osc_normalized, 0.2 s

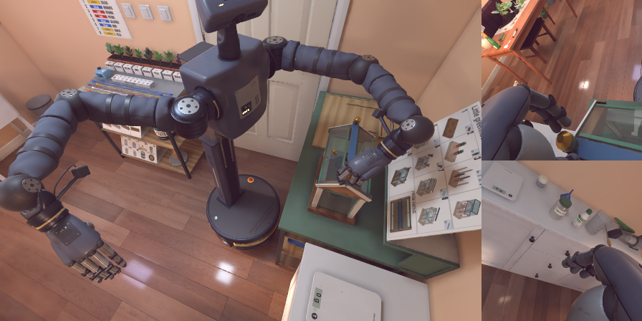R 161 -621 358, 0 0 -100, 100 0 0, 96, tips 15 -12 123, 21 106 124, 4 106 125, -13 107 122, -28 104 102. L 530 -11 281, -5 2 -100, 53 85 -1, 32, tips 15 -23 125, 23 -70 126, 7 -71 125, -10 -40 65, -21 -39 59. Base. Camera 560 -512 913, -44 43 -79, 77 64 -8

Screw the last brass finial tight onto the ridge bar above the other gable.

[0.000, 0.000, 0.000, 0.000, 0.000, 0.000, -1.00, 0.000, 0.000, 0.000, 0.000, 0.000, 0.000, 0.000, 0.000, 0.000, 0.000, 0.000, 0.000, 0.000, 0.000, 0.000, -0.002, 0.003, 0.000, 0.000, 0.001, 0.609, 0.33, 0.000, 0.000, 0.000, 0.000, 0.000, 0.000, 0.000, 0.000, 0.000, 0.000, 0.000, 0.000, 0.000, 0.000, 0.000, 0.000, 0.000, 0.000]
